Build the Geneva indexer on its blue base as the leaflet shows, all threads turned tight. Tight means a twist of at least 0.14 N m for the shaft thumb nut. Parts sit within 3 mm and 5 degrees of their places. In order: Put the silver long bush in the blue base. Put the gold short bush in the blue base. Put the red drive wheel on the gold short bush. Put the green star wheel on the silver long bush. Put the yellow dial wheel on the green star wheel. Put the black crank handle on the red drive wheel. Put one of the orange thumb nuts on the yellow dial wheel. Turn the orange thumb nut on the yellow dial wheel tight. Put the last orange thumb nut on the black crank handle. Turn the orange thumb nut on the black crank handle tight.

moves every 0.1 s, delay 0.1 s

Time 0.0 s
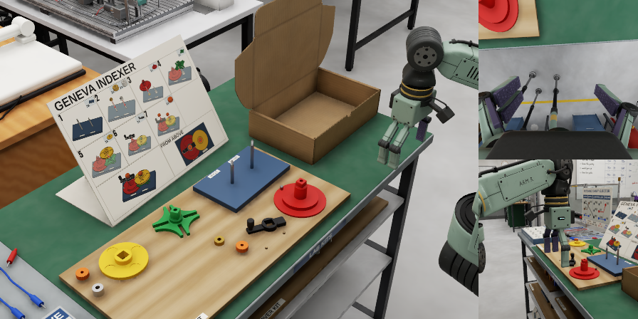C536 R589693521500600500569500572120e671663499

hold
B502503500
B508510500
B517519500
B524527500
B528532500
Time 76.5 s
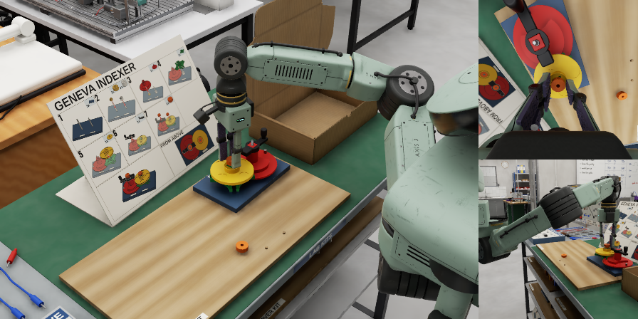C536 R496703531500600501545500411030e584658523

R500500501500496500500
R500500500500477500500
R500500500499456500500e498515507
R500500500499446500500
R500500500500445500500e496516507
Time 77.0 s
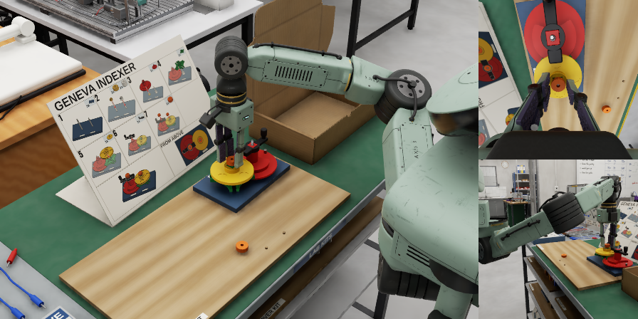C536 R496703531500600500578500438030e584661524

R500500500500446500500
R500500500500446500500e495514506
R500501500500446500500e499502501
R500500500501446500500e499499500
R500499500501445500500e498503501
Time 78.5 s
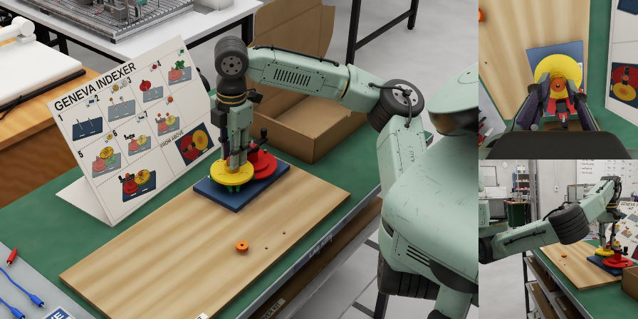C536 R496703531500600500425500566030e582669527

R500500500500445500500e500500500
R500500500500445500500e499502501
R500500500500445500500e501498499
R500500500500445500500e500501500
R500499500500446500500e500500500
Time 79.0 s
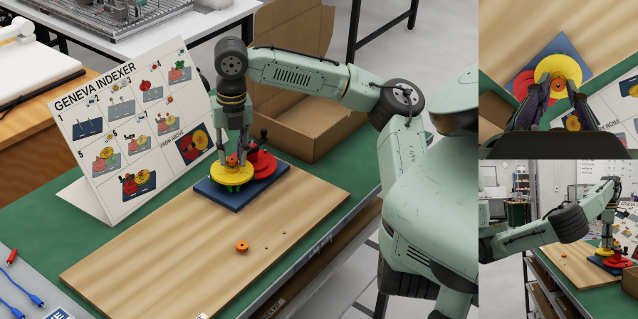C536 R496703531500600500405500470030e582668527

R500500500500446500500e500500500
R500500500500449500500e499505502
R500500500500468500500
hold
hold
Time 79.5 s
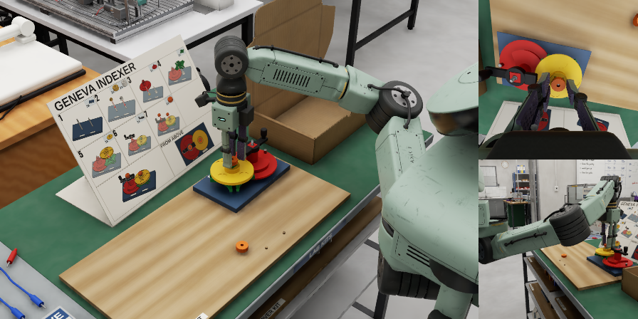C536 R496703531500600500455500411030e581670528

R500500500500500500487
hold
hold
hold
hold
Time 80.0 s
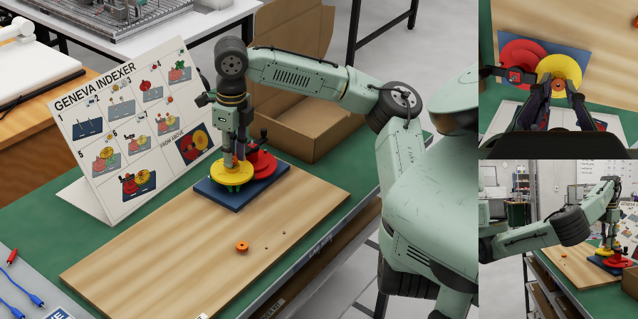C536 R496703531500600500455500411024e581670528

hold
R500500500500500500504
hold
hold
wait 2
R500500500500523500500e503492497
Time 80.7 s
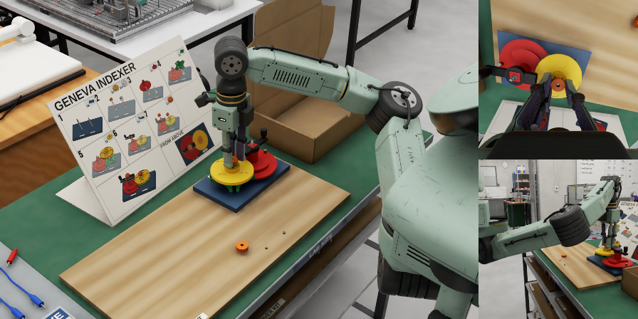C536 R496703531500600500455500411024e581670528

R500500500500546500500
R500500500500554500500e505484494
R500500500500555500500
R500500500500554500500e504482492
R500500500500554500500
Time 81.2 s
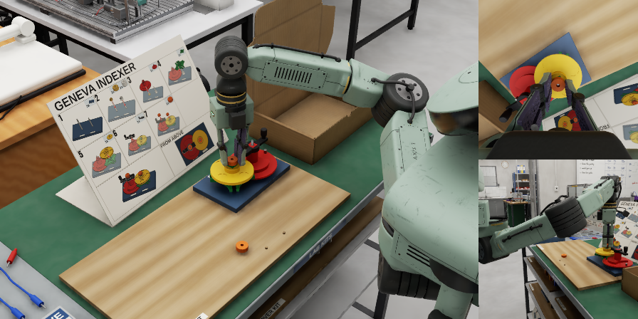C536 R496703531500600500403500475024e583664525

R500500500500554500500e502494497
R500500500500554500500
R500500500500554500500e499502501
R500500500500555500500
R500500500500555500500e500498499
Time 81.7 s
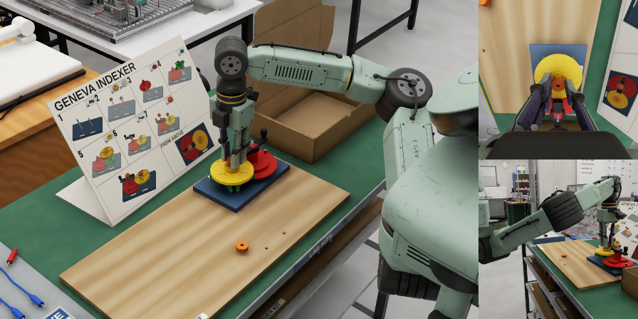C536 R496703531500600500429500570024e584660524

R500500500500554500500e501498499
R500500500500556500500e500502501
R500500500500555500500
R500500500500554500500e500501500
R500500500500554500500e500502501
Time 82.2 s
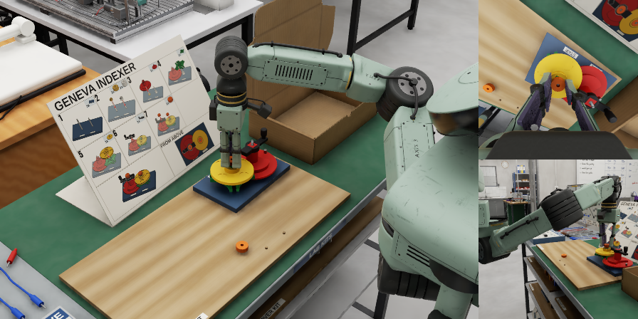C536 R496703531500600500523500597024e584659523

R500500500500554500500e499502501
R500500500500554500500e500500500
R499500500500554500500e499501501
R500500500500555500500e500499500
R500500500500555500500e500501500
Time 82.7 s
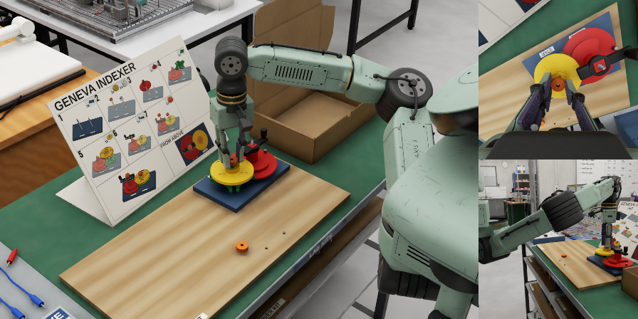C536 R496703531500600500595500531024e584660523

R500500500500556500500e500500500
R500500500500555500500
R500500500500554500500e500499500
R500500501500554500500
R500500501500551500510
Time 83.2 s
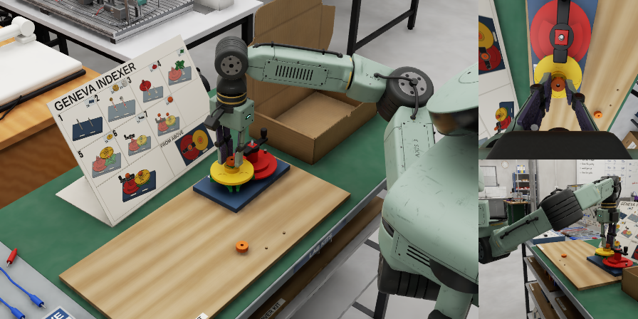C536 R496703531500600500575500434024e584659523

R500500500500532500506
R500500500500511500500
hold
R500500500500496500500
R500500500500477500500e499506503
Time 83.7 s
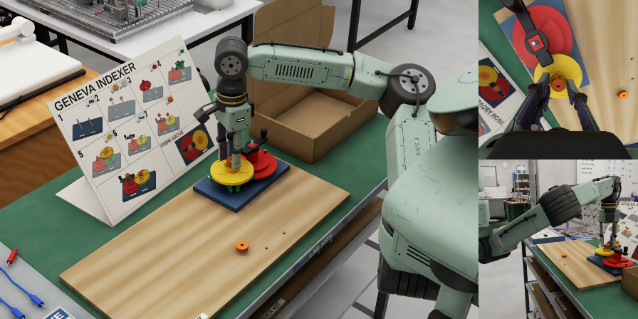C536 R496703531500600500546500411030e585657522

R500500500500456500500
R500501500500447500500e496517508
R500501500500446500500
R500500500501445499500
R500500500500445500500e495514506
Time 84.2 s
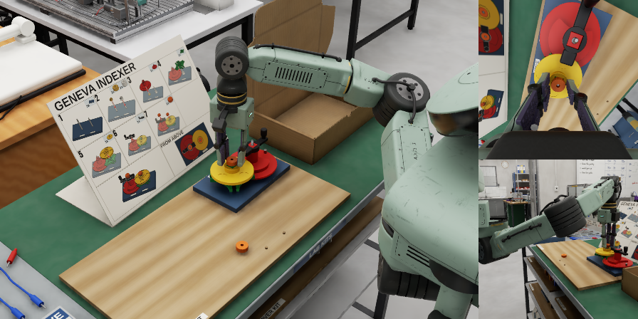C536 R496703531500600500597500474030e584664525

R500500500500446500500
R500500500500445500500e499502501
R499501500500445499500e499500500
R500500500501446500500e500498499
R500500500500445500500e500500500
